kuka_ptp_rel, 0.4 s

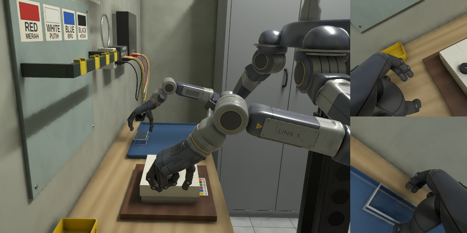R joints 52 46 -58 79 33 -64 9, 607 -327 65, 6 0 -100, 100 -2 6, 72, tips 15 3 124, 24 90 125, 6 90 125, -10 41 66, -21 39 60. L joints 90 67 -84 103 76 -61 12, 463 348 141, 0 -26 -97, -100 2 0, 44, tips 15 -17 124, 23 -76 125, 6 -76 125, -10 -40 66, -21 -39 60. Torso joints 595. Base. Camera 468 980 483, -1 -96 -26, -100 1 2

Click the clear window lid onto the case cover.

R: PTP_REL {A1 -0.09, A2 -2.54, A3 -0.63, A4 -2.57, A5 -1.42, A6 3.89, A7 -1.21}
R: GRIP(58.6)
R: SET_thumb({thumb_x 0.1, thumb_y 2.9, thumb_z 0.0})
R: SET_index({index_x -0.1, index_y -5.7, index_z 0.0})
R: SET_middle({middle_x 0.0, middle_y -5.6, middle_z 0.0})
L: GRIP(44.5)
